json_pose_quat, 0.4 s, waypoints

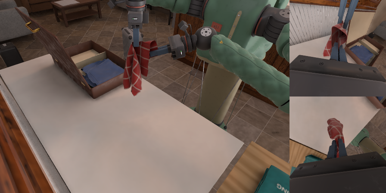R 721 -92 437, 0 0 -100, -70 -72 0, 8. L 674 -46 393, 70 -65 -30, -68 -73 0, 2. Base. Camera 1146 394 736, -52 -53 -67, -72 69 1
{"right": {"position": [0.721, -0.092, 0.437], "rotation": [0.001, -0.927, 0.376, -0.001], "gripper": 0.008}, "left": {"position": [0.674, -0.046, 0.393], "rotation": [0.215, 0.749, -0.296, 0.552], "gripper": 0.002}, "base": [0.000, 0.000, 0.000]}

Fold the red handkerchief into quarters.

{"right": {"position": [0.733, -0.106, 0.430], "rotation": [0.000, -0.929, 0.370, 0.000], "gripper": 0.045}, "left": {"position": [0.677, -0.037, 0.408], "rotation": [0.199, 0.793, -0.330, 0.472], "gripper": 0.003}}
